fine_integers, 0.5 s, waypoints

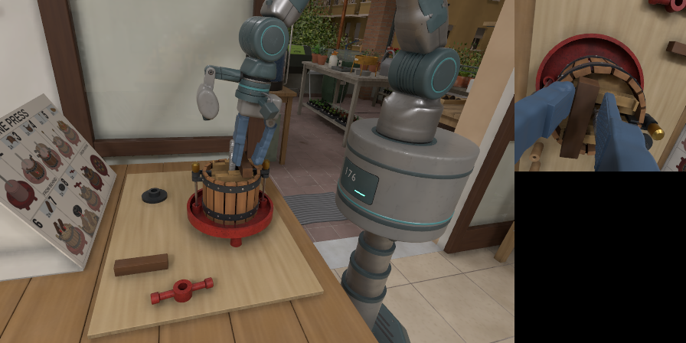R 532 23 203, 13 -1 -99, 98 -14 13, 28. Base. Camera 730 584 466, -35 -82 -44, -93 36 7
53250,2347,20301,22918,19978,1397,2798,0,0,0

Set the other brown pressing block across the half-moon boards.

59004,8275,20757,16538,25929,1159,3998,-2,1,1
